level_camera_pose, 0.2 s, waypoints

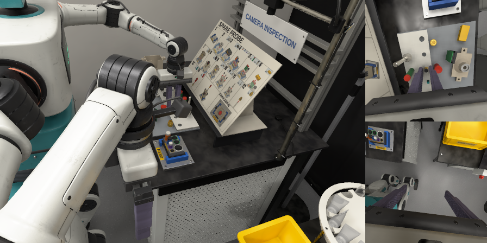R -53 429 283, 0 100 0, 36 0 -93, 128. L 16 618 861, 0 100 0, -94 0 -35, 21. Base. Camera 653, 6 63 78, 100 -9 0
R487607321500600500536500407128 L504655465500600500406500465021 B500500500

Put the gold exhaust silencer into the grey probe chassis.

L504655465500600500406500465000
